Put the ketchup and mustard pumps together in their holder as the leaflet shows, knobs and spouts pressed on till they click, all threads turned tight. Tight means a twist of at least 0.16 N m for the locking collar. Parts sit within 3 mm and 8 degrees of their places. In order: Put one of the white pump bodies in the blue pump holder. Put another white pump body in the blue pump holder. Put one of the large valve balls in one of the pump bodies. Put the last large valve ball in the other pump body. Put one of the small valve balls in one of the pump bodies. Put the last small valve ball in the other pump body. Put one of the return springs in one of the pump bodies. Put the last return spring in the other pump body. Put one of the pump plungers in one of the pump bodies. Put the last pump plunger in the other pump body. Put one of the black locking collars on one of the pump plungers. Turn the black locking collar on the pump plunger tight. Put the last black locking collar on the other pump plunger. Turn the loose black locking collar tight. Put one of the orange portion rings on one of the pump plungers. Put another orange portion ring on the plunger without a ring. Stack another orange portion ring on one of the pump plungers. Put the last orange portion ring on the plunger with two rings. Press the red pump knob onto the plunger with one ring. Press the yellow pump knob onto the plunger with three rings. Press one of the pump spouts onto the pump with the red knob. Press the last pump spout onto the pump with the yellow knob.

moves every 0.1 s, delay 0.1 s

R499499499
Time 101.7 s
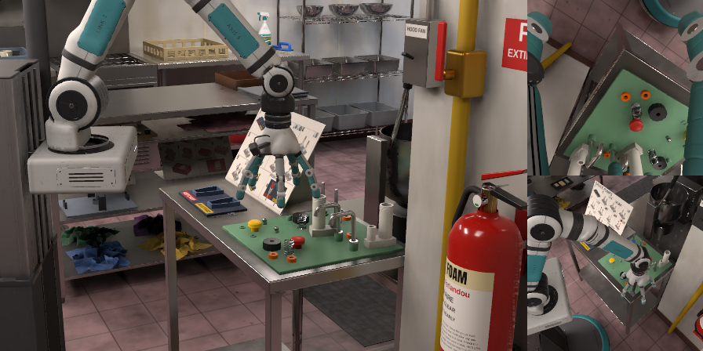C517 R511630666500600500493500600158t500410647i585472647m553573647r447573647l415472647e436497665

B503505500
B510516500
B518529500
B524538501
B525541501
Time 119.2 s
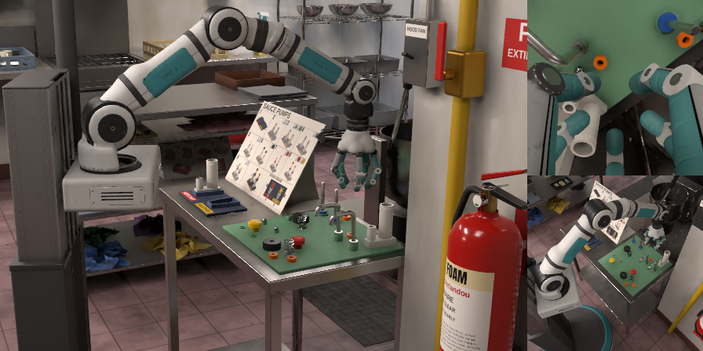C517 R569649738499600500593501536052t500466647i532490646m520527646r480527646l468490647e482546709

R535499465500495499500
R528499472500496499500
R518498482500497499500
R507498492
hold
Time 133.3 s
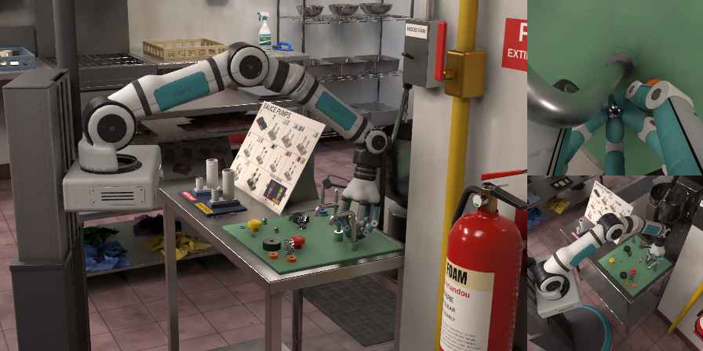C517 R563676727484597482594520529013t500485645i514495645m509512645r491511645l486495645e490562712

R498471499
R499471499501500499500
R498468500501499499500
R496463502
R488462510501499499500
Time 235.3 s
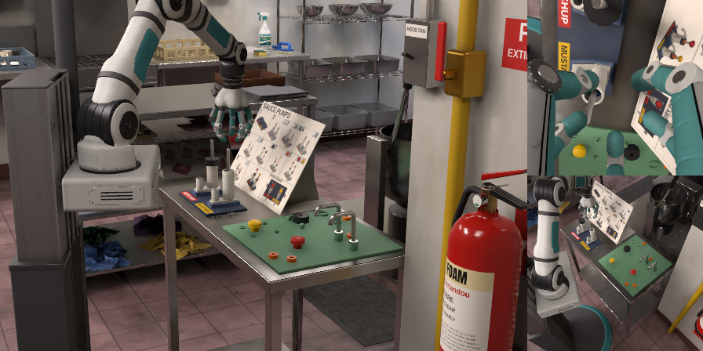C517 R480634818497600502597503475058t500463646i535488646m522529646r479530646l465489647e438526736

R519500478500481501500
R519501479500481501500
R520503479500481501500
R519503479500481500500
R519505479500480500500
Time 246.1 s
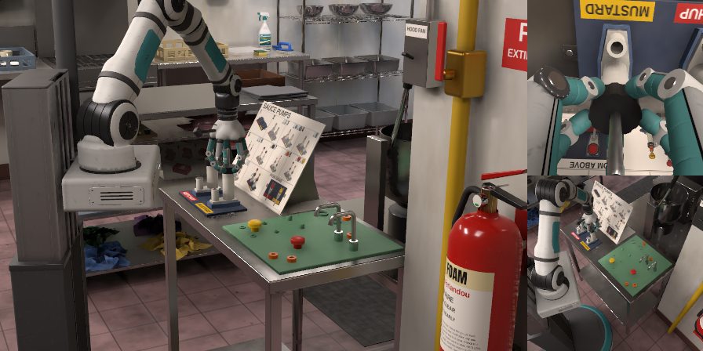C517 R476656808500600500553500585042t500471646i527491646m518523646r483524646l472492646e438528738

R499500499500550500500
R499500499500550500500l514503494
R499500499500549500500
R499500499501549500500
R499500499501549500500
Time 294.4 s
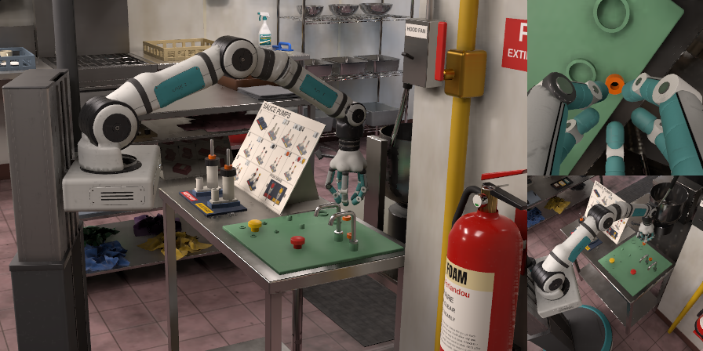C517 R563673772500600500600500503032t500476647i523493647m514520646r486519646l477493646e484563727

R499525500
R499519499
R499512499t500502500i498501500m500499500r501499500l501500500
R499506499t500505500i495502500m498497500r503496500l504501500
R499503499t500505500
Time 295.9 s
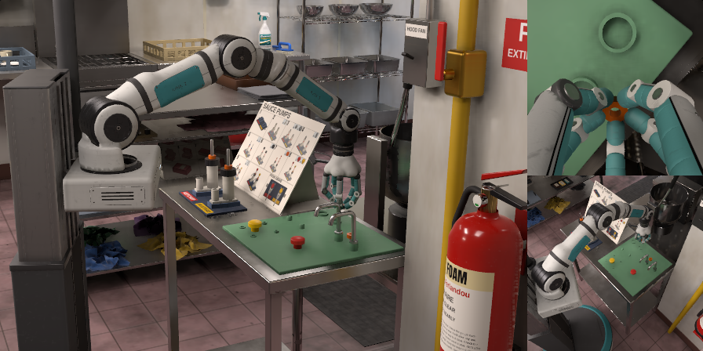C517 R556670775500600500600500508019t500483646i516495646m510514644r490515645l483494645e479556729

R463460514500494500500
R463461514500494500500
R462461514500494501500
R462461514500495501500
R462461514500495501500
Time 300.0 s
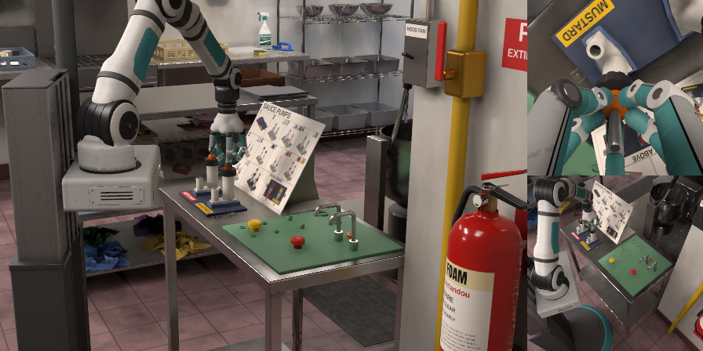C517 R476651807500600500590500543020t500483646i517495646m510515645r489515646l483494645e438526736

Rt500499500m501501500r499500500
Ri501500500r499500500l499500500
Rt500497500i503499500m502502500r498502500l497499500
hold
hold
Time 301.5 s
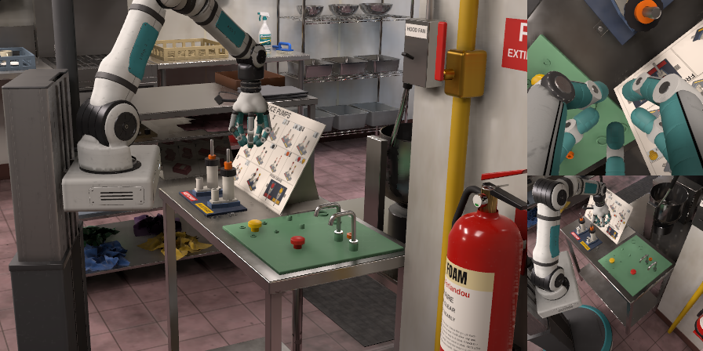C517 R498632790499600500594501533032t500476646i523492647m514519646r486519646l477492646e442519721

R542497464499506500500
R542498464500506499500
R542499463500506499500
R542498463499507500500
R543499464499507500500
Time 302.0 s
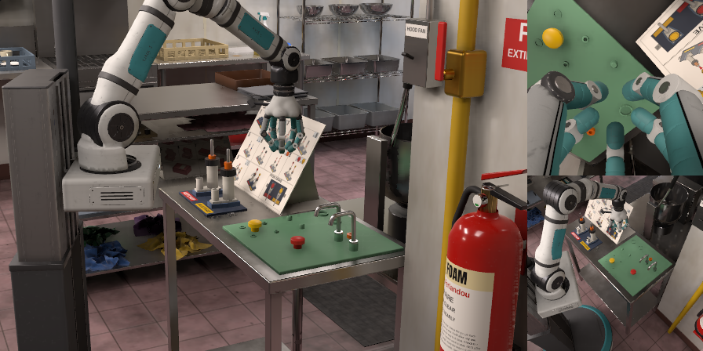C517 R521632770498600499598502522032t500476646i523492647m514519646r486519646l477492646e451521716

R543499464499506500500
R542499463499506500500
R542499463500506499500
R542500464500506499500
R541502464499506500500
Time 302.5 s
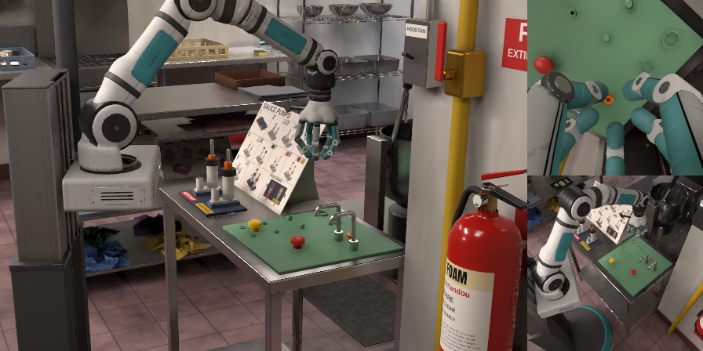C517 R544632751497600499599503510032t500476646i523492647m514519646r486519646l477492646e463528711

R539512466499507500500
R535524470499507500500
R524538479500506499500
R513548488500506499500
R504553494500506499500
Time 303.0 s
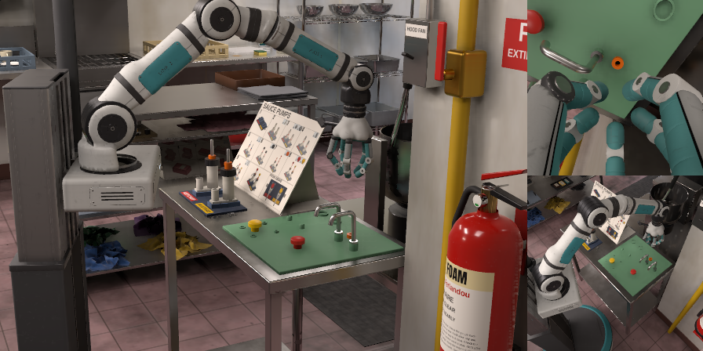C517 R562644737496600498600504498032t500476646i523492647m514519646r486519646l477492646e477540709

R500552498499506500500
R499544499500505500500
R499533499500504499500
R499517499500502499500
R498505499
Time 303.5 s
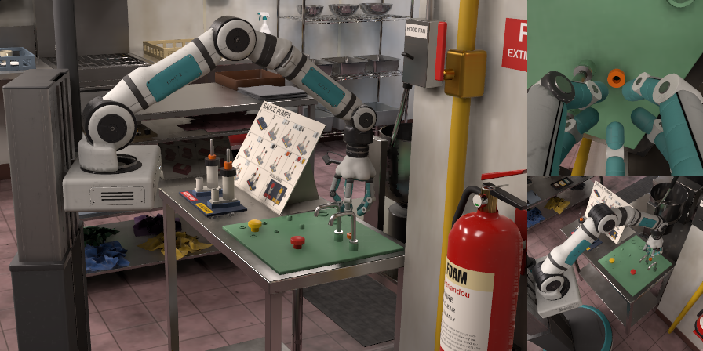C517 R563668736496600498599504489032t500476646i523492647m514519646r486519646l477492646e484550711

hold
hold
R499508500
R499519500
R499526500
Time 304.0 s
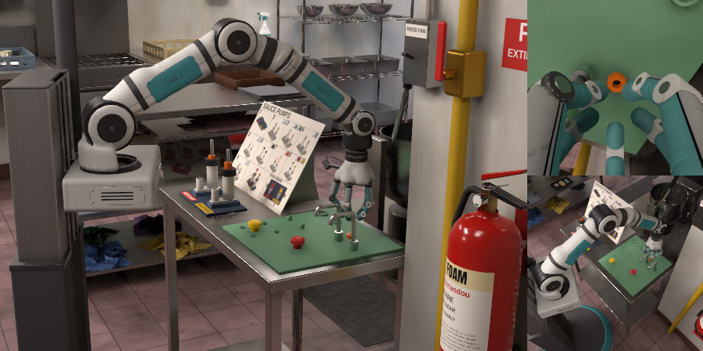C517 R562671736496600498599504489032t500476646i523492647m514519646r486519646l477492646e485552711

R499525499
R498519499
R499512499t500501500i498501499m499499500l501501500
R499506499t500504500i495502499m497496500r502497500l504502500
R499503499
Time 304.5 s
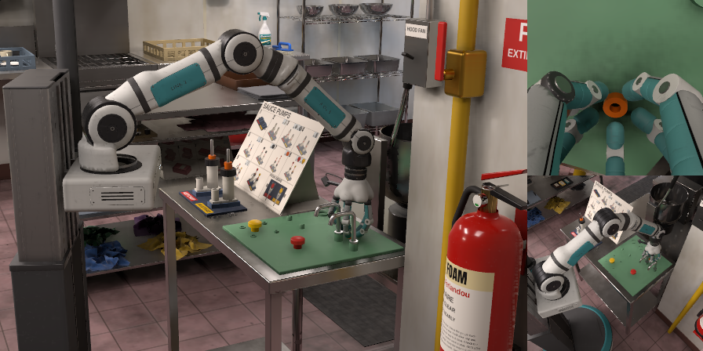C517 R562682736496600498599504489031t500476646i523493647m514519646r486519646l477493646e487557712

Rt500504500i496501500m497496500l504501500
Rt500499500i500499500m500499500r500499500l501500500
Rt500503499i495501498m497496498r503496498l505501498
Rt500507497i490503495m494492495r506492495l510503495
Rt500511495i486505493m491488492r509488493l515505492
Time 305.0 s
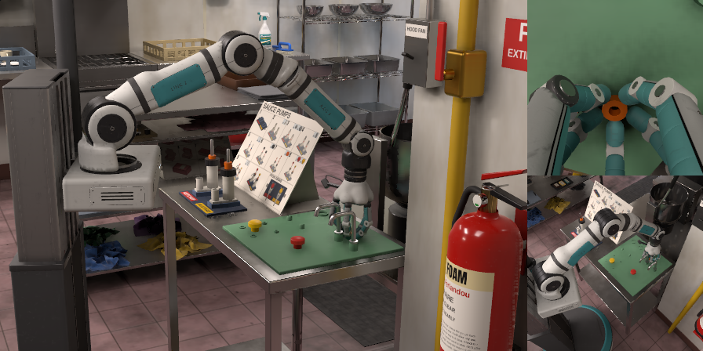C517 R562682736496600498599503489022t500480646i518494646m511514646r489516646l482494646e487557712

R500497499
R499489499r507490494
R499478499500499500500
R499466499500498500500
R499458499500497500500i488503493
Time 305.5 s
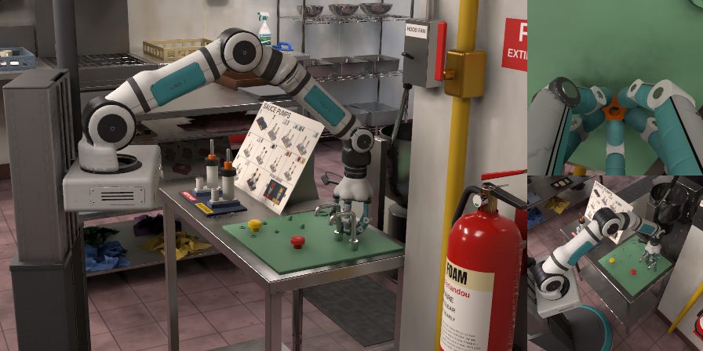C517 R562676736496600498599503490018t500482645i516495645m510513645r490514645l483494645e485553711

R499451499501497500500
R499446499501497500500
R499443499500496500500
R499443499500496500500
R500443499500496500500
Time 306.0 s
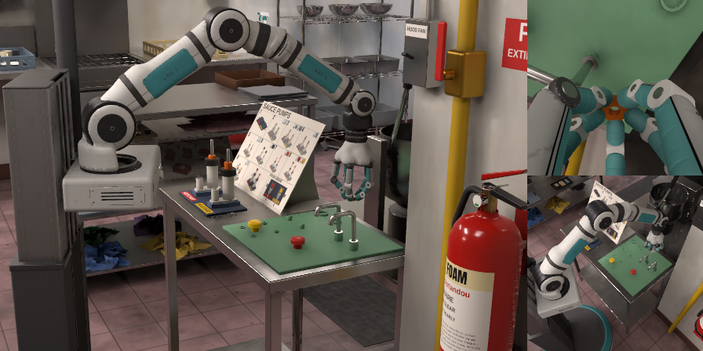C517 R562649736497600498600503497018t500482645i516495645m510513645r490514645l483494645e476539708

R500443499500496500500
R499443499500496500500
R498444499500496500500
R498444499500496500500
R497444499500496500500
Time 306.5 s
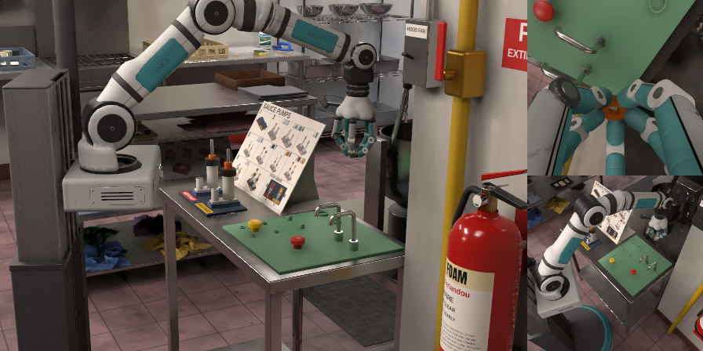C517 R562619736498600498600502504018t500482645i516495645m510513645r490514645l483494645e469531706

R489446502500497500500
R479451505500497500500
R465464510500496500500r506490494l512506493
R454477513500496501500
R448489515500496501500
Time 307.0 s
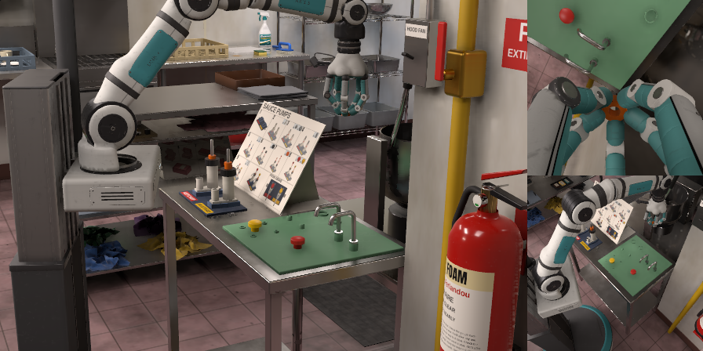C517 R551596740499600498599502511018t500482645i516495645m510513645r490514645l483494645e455520704

R446496515500496500500
R446499515501496500500
R446499515501496500500
R447499517500496501500
R448499520500496501500
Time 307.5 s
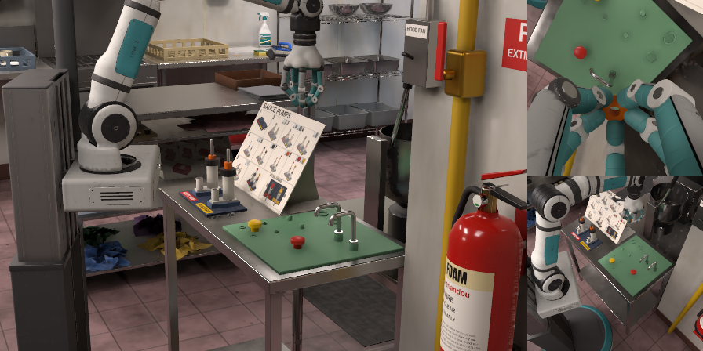C517 R523594749499600499598501518018t500482645i516495645m510513645r490514645l483494645e434511701

R451499526501497500500
R454499531501497500500
R460499537500496501500
R465499542500496501500i488502494r505489494
R469500545501496500500
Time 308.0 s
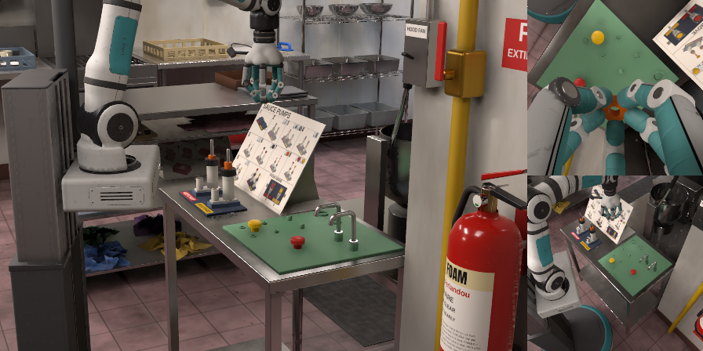C517 R499594766499600498597501525018t500482645i516495645m510513645r490514645l483494645e426509701

R471500546501496500500
R473499547501496501500
R473499548501496501500
R473503547501496500500
R474510545501496500500
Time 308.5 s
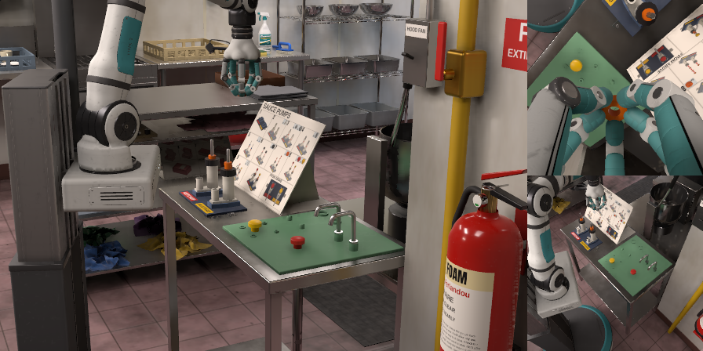C517 R484594791499600499595501532018t500482645i516494645m510513645r489514645l483494645e428512711

R478523538501496500500
R483537528501496500500
R490547516501496500500
R496552505502496500500
R499555500502496500500
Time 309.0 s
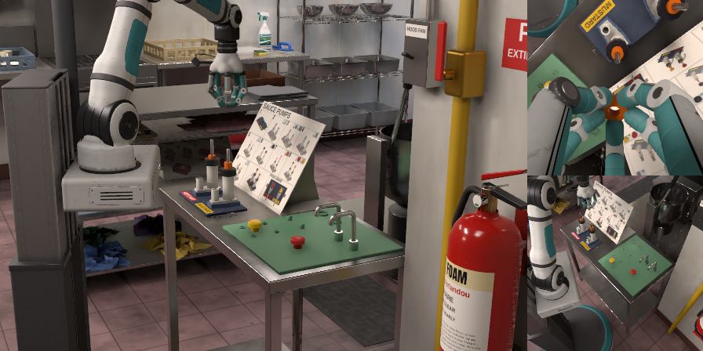C517 R476612808500600499592501539018t500482645i516494645m510513645r489514645l483494645e431517723

R499553498501497500500
R499544498500497500500i488502493m493491494r507490494
R499533498
R500517499
hold
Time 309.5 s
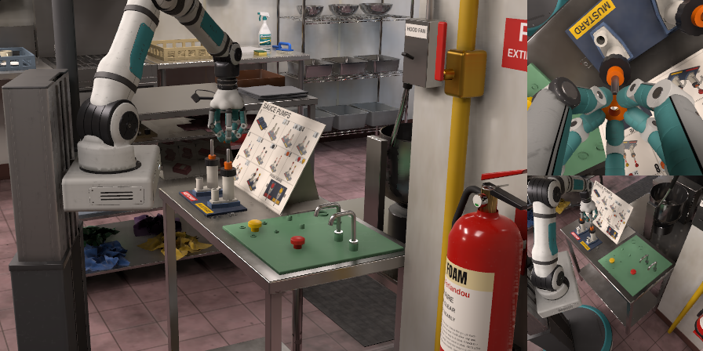C517 R475636807500600499590501543018t500482645i516494645m510513645r490514645l483495645e434521730

hold
R499499498
hold
R499503499
R500506499
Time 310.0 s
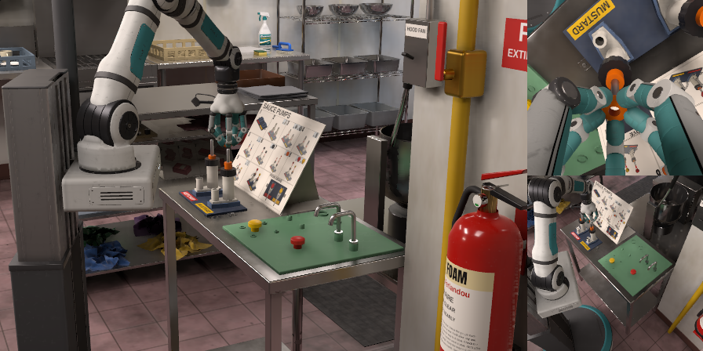C517 R476636808500600500590500543018t500482645i516494645m510513645r490514645l483495645e434521730

R500506498
R500505498
R499505499i488503494r506489494l513505493
R499504499
R499502499
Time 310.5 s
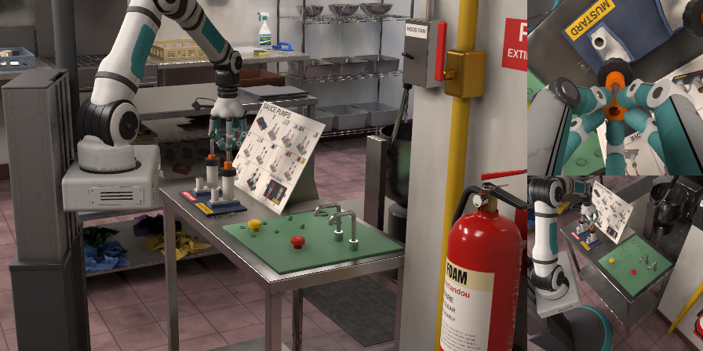C517 R476640807500600499590501543018t500482645i516494645m510513645r490514645l483494646e435522732

hold
hold
hold
R500504499
R500509499
R499514499
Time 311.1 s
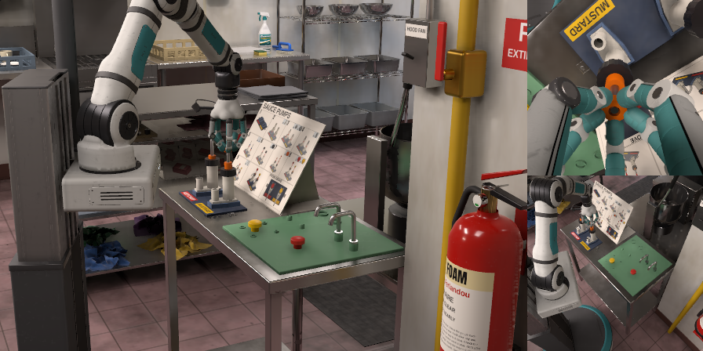C517 R476642807500600499590501543018t500482645i516494645m510513645r490514645l483494646e436523732

R499515499501500500500
R499513499
R500508499t500506497i491502495m495493496r504492495l510504494
R499504499t500502499i497501499m498498499r502497499l503501499
R499502498t500499500i501500500m500501500r500501500l499500500
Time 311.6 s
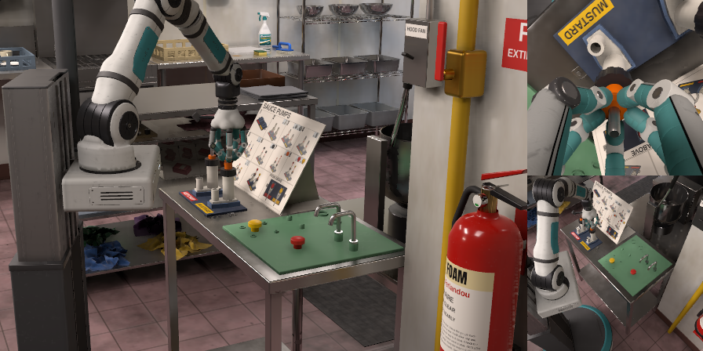C517 R476648808500600500590500543019t500482645i516494645m510513645r490514645l483494646e437525735

hold
Rt500499500m500500499r499501500l499500500
Rt500499500i501499500m500500499l499500500
Rt500497500i502499500m501502500r498501500l498499500
Rm502502500l498499500
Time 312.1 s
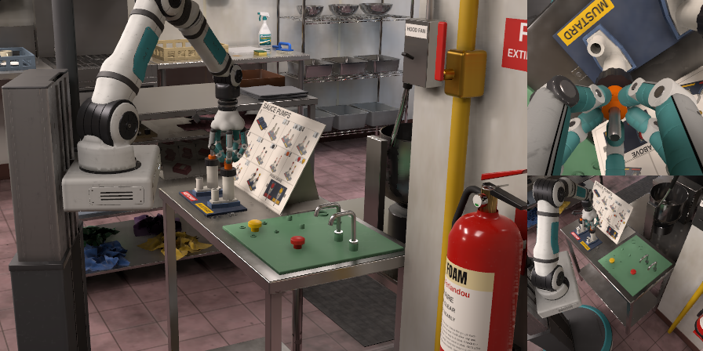C517 R476649807500600500590500543023t500480646i518494646m511515645r488516646l481494646e437525735

Rt500499500m501501500
R499497499t500499500i502499500m502502500r499502500l498500500
R499487499t500499501i503499501m502502501
R500474498t500497501i504499501m502503501r498503501l497499500
R505466489t500494501i507498501m504506501r496505501l494498501
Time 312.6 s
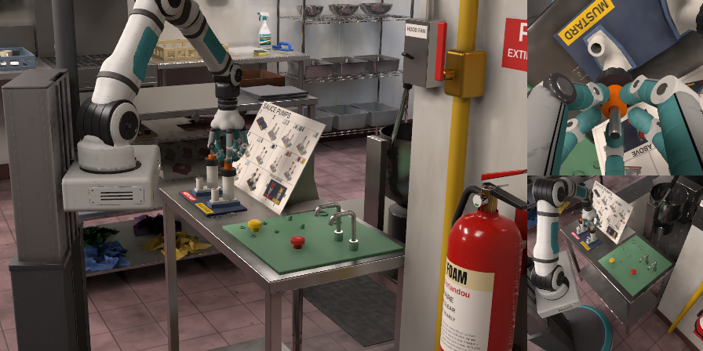C517 R476646807500600500590500543028t500477646i521493646m513518646r487518646l479493646e436523732

R511466478t500491501i509497501m505508501r495508501l491497501
R518478465t500491500i509497500m506508500r494508500l491497500
R523492455m504506500r496506500
R526499451l496499500
R526499450
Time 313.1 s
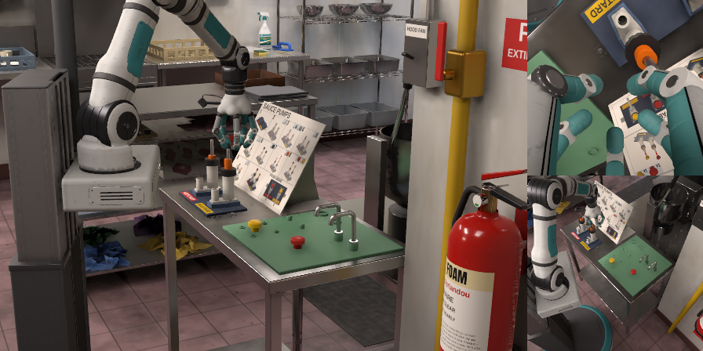C517 R484635791499600501590500543050t500467647i531490646m519527646r481527646l469490646e435516719

R526499450t500499500
R526499450
R526499450
R526499450
R526500450
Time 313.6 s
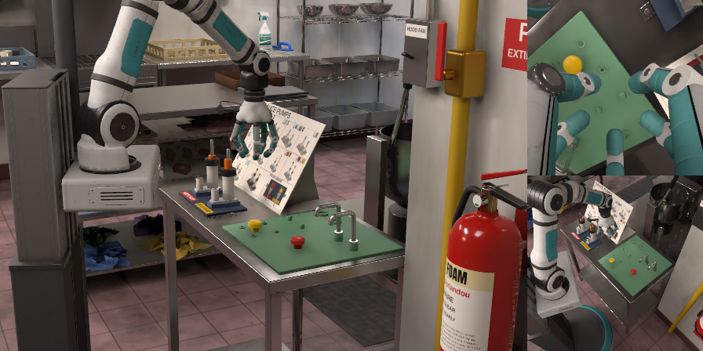C517 R499635765499600501590500543052t500466647i532489646m520528646r480527647l468490647e437513708

R526499451
R526500450
R526501451
R525508452
R523517454
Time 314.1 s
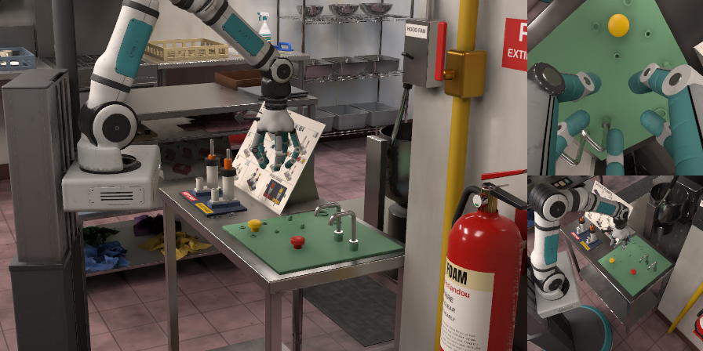C517 R513635739499600501590500543052t500466647i532489646m520528646r480527647l468490647e441513701

R520529460499500499500
R518538467
R514545474
R510547479
R507541484
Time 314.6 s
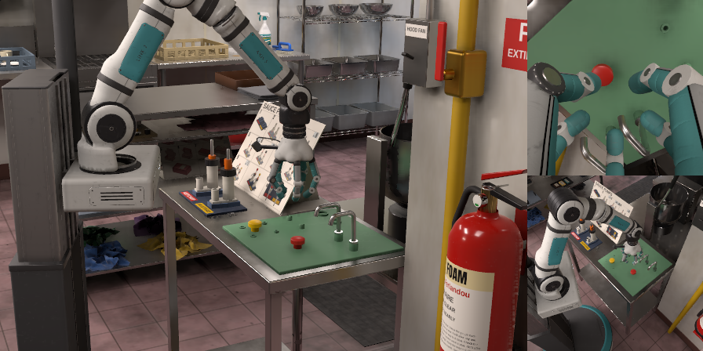C517 R523654721499600500590500543052t500466647i532489646m520528646r480527647l468490647e457520700

R504530488
R502515493
hold
R499500500
hold
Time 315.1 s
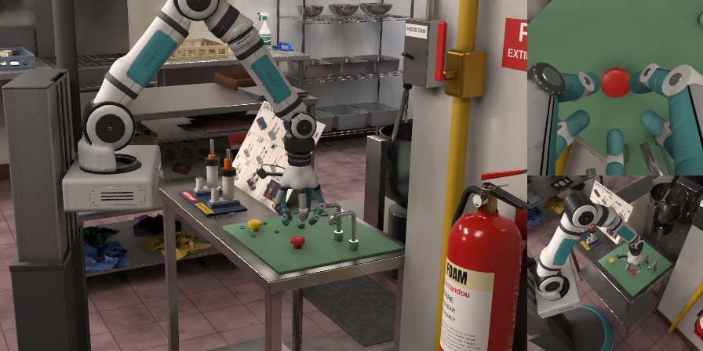C517 R525665717500600500590500543052t500466647i532489646m520528646r480527647l468490647e462524700

R499501499
R499508499
R499518499
R499525500
R499526500t500502500i499501500m499499500r501499500l502500500
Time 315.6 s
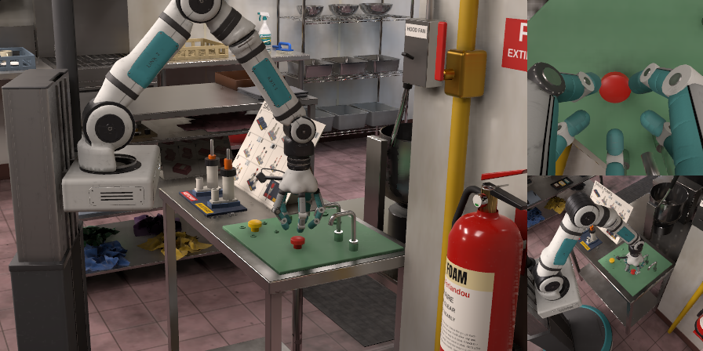C517 R525671717500600500590500543052t500466647i532489646m520528646r480527647l468490647e467528702

R499520499t500505500i496502500m497496500r503496500l505501500
R499513499
R499505499t500505500i495501500m497496500r503496500l505502500
Rt500505500i495501500m497496500r503496500l505502500
R499499499t500505500i495501500m497496500r503496500l505502500
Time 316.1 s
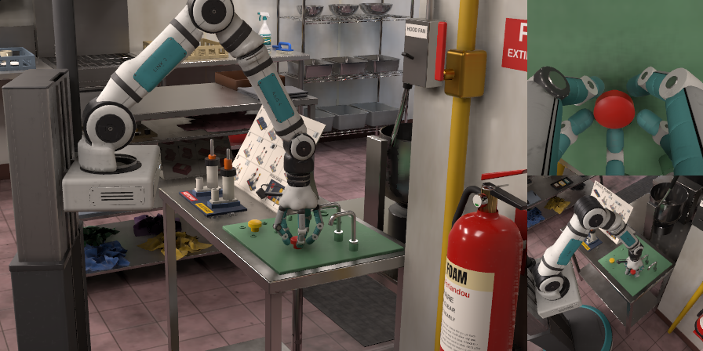C517 R525679717500600500590500543042t500472647i528491647m517524646r483523647l473491647e471531703

Rt500505500i495502500m497496500r503496500l505502500
R499497499t500505500i495502500m497496500r503496500l505502500
R499486499t500501499i499501499m499499499r501499499l502501499
R499473499t500512493i483505490m489485490r511485490l518506490
R499458499t500523485i469510478m480472477r520472477l532510477
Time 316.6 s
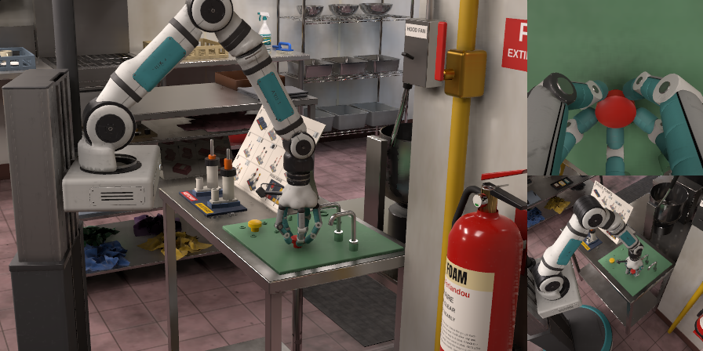C517 R525676717500600500590500543035t500475647i524492647m515521647r485521647l476492647e467528702

R499449499t500531479i460513468m475466467r525465467l540513466
R499444499i462512470m476467469r524466469l539512468
R499443499t500529481r524467469
R498443502l538512469
R495446507
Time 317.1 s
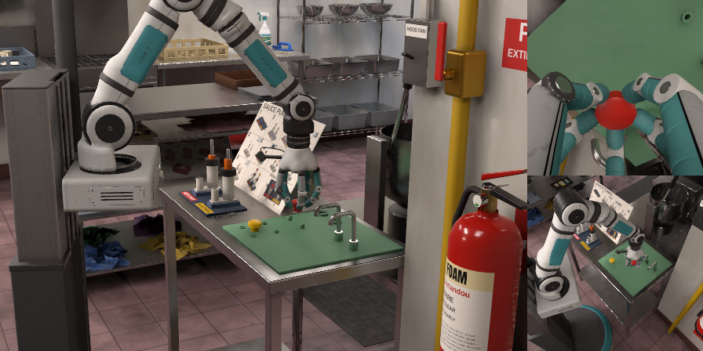C517 R525648717501600500590499543031t500477645i522493645m514520645r486519645l478493645e449516697

R488454519
R482464531
R477478541
R474490546
R473497548
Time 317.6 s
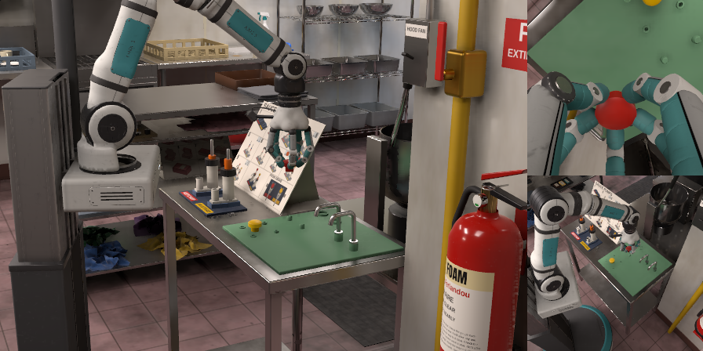C517 R517629733501600500590500543031t500477645i522493645m514520645r486519645l478493645e437511699

R473499548
R472499548
R472499548
R473499548
R473499549
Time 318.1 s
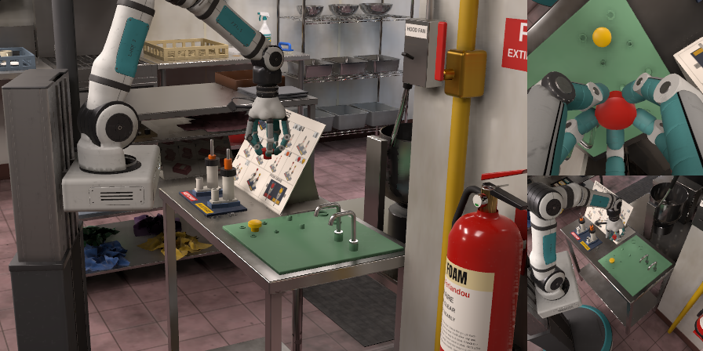C517 R502629759500600499590500543031t500477645i522493645m514520645r486519645l478493645e434512707

R473499549
R473499548
R473499548i462510470
R473499548
R472499548
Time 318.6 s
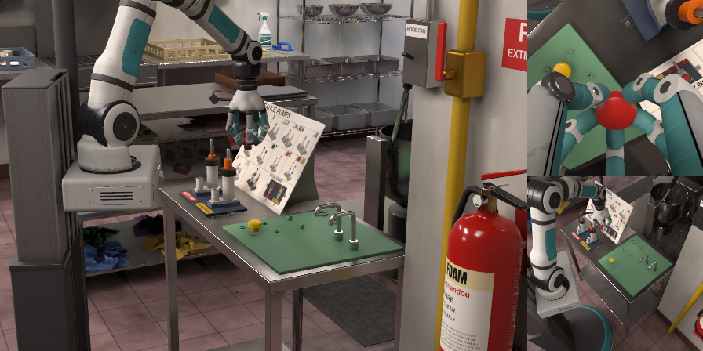C517 R488629786500600499590500543031t500477645i522493645m514520645r486519645l478493645e434515718

R472499548
R473499548
R473499548
R473499548
R473499548
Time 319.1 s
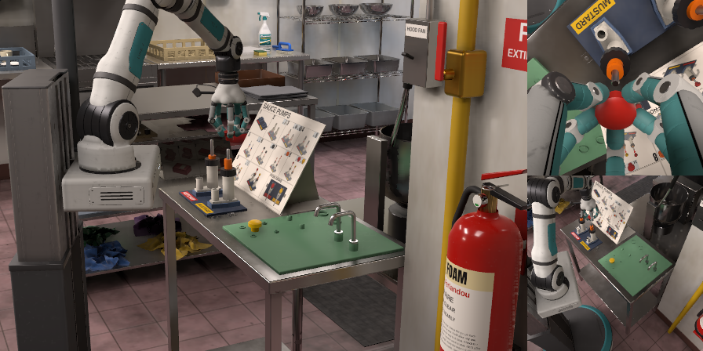C517 R474629812500600499590500543031t500477645i522493645m514519645r486519645l478493645e433522732

R473500548
R474503546
R480509534
R488513520
R495508508
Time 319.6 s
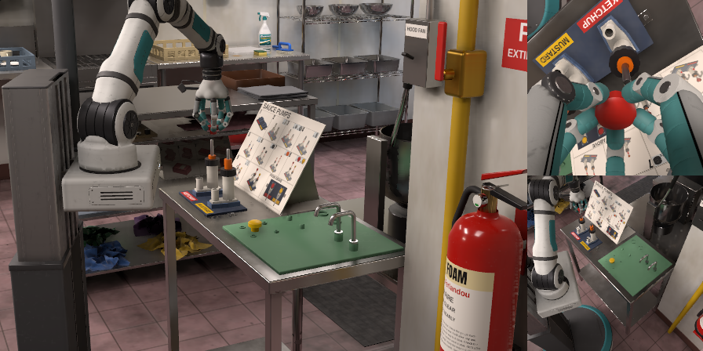C517 R462632835500600499590500543031t500477645i522493645m514519645r486519645l478493645e431532746

R498502501
hold
hold
R501502499
R502506498
